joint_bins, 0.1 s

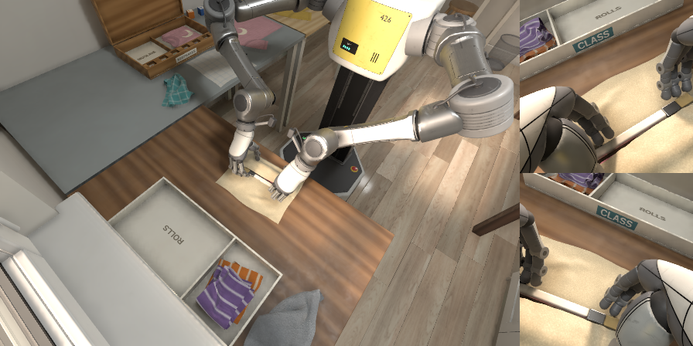R joints 76 46 -90 104 58 -54 92, 661 -63 31, -26 24 -93, 96 0 -27, 53, tips 13 17 134, 25 86 136, 7 86 135, -12 86 131. L joints 92 44 -113 104 64 -38 102, 652 59 30, -30 -25 -92, -95 0 30, 45, tips 14 -20 134, 25 -81 136, 7 -82 135, -11 -81 131. Torso joints 678. Base. Camera 1082 261 774, -46 -31 -83, -63 77 6

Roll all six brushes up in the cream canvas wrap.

129 128 128 127 132 127 126 122 128 127 128 128 128 128 128 128 128 128 127 128 129 127 128 127 133 128 125 106 128 126 128 128 129 128 128 129 128 128 131 128 128 128 128 128
